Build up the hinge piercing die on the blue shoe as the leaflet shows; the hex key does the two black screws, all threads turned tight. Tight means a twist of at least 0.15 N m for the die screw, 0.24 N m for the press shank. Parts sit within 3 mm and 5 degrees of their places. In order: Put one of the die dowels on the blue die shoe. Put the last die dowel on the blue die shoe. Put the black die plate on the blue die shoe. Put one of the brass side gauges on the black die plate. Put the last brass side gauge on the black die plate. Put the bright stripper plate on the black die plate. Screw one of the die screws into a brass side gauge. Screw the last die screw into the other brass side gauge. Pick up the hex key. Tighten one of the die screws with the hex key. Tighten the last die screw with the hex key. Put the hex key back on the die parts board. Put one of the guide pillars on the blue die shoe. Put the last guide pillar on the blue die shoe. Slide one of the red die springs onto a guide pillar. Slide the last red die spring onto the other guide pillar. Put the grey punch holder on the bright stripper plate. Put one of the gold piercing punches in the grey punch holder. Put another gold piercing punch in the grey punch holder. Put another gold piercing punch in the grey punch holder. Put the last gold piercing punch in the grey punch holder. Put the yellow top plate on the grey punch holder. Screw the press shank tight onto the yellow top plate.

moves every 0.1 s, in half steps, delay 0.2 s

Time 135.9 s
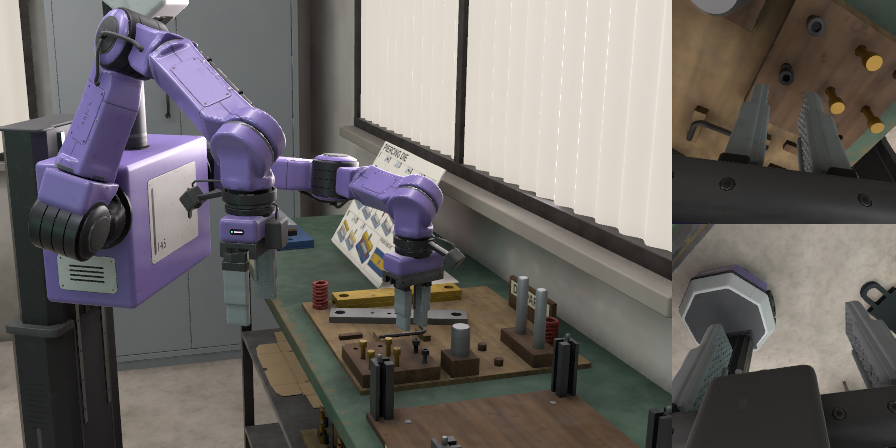C515 R470601521500600500474500403094e422518584 L530639603499600501415500447026e497588681

hold
hold
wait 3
L501500501
L501502504
hold
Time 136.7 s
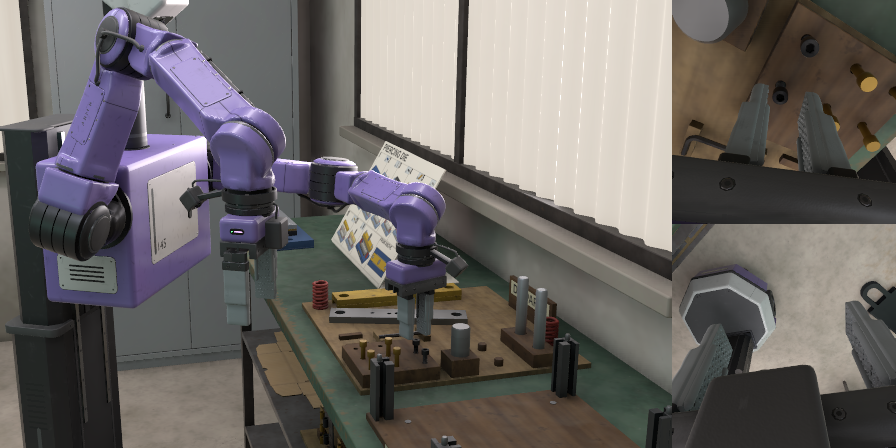C515 R470601522500600500474500403094e422518584 L531641601500600500415500447026e497589677

hold
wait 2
L503508500
L503516500
L503522500e497520500
L503520500
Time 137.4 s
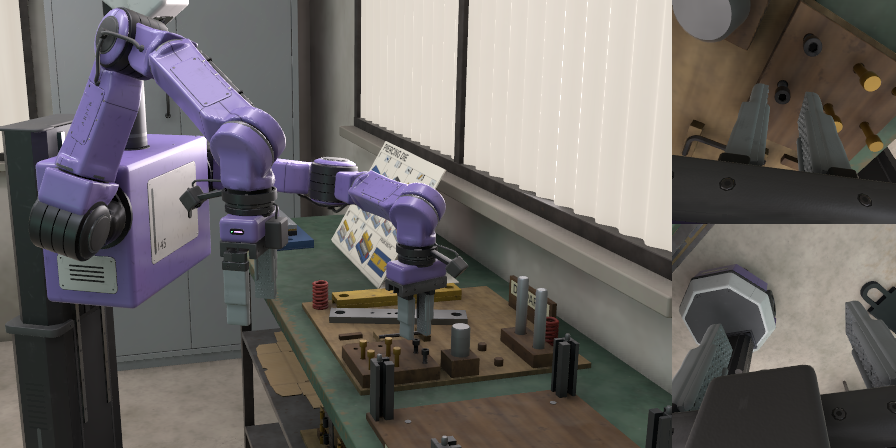C515 R470601522500600500474500403094e422518584 L531642601500600500415500447026e497590678

hold
L500506500
hold
hold
hold
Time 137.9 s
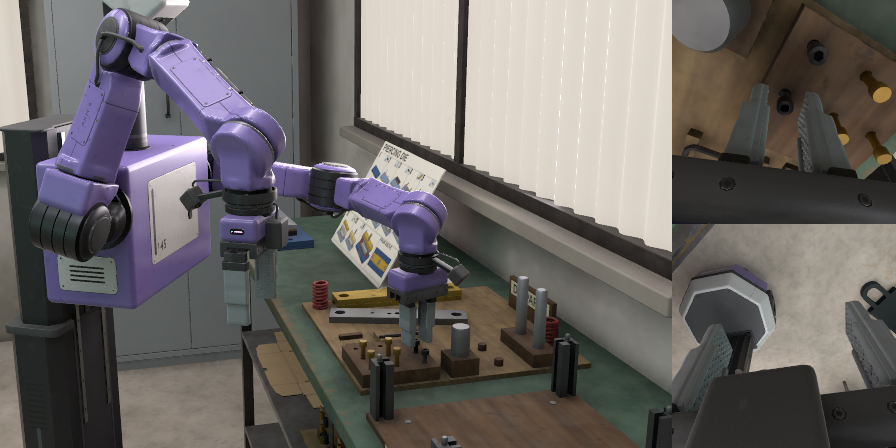C515 R470601522500600500474500403094e421518584 L532645601500600500415500447026e496592677

L500500500499498501474
hold
hold
hold
hold
hold
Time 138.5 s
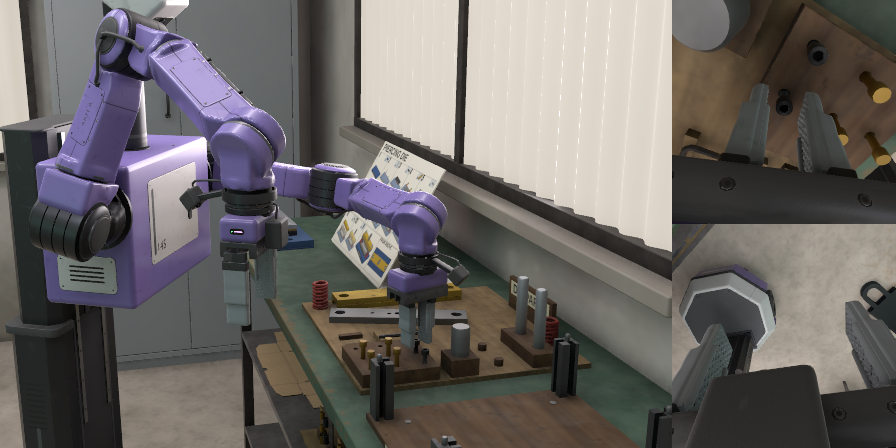C515 R470601522500600500474500403094e421518584 L532645601499600500416499446026e496593677

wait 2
L500486500
L500470500
L500456500
L500448503
L498448510
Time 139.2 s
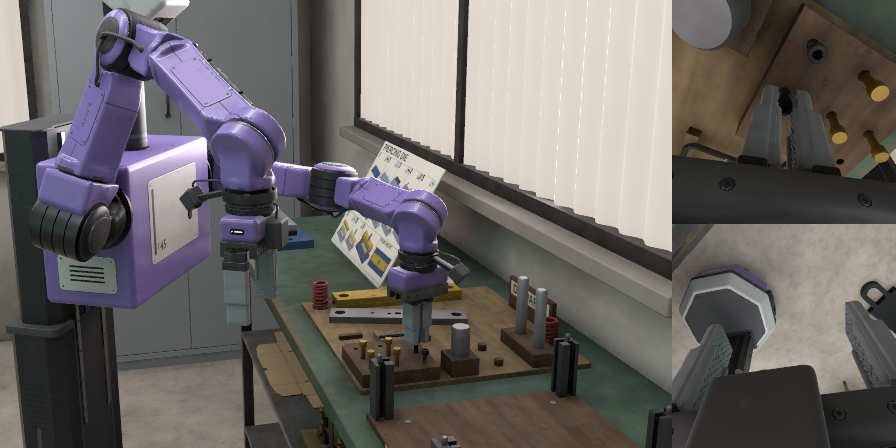C515 R470601522500600500474500403094e421518584 L532644601499600500416499446012e496592677

L495450521500498500500
L493462537500482500500
L489476556500464500500
L484488586500442500500
L477496617501426501500
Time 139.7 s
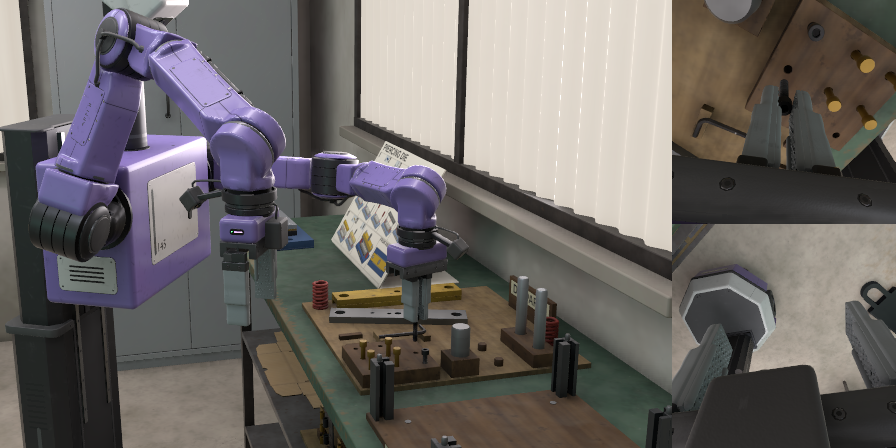C515 R470601521500600500474500403094e421518584 L531634604500600500417500444012e498587681

L473498642501412501500
L470498656501406501500e485534652
L468498663501402501500
L467498664503402503500
L467500664503400503500
